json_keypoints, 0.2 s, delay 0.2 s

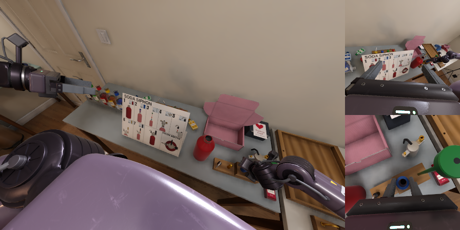R 434 -214 114, 44 -8 -89, -18 -98 0, 36. L 252 442 475, 71 -47 -53, -33 -88 33, 110. Base. Camera 118 38 725, 54 31 -79, 49 -87 0
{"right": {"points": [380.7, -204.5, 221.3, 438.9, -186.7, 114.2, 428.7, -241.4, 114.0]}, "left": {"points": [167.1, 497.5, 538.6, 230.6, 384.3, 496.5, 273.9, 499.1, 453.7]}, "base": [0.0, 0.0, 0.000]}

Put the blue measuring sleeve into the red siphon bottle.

{"right": {"points": [373.3, -181.4, 292.6, 428.3, -158.4, 185.7, 426.4, -207.5, 185.4]}, "left": {"points": [167.0, 497.8, 538.4, 230.5, 384.5, 496.4, 273.9, 499.4, 453.6]}, "base": [0.0, 0.1, 0.000]}
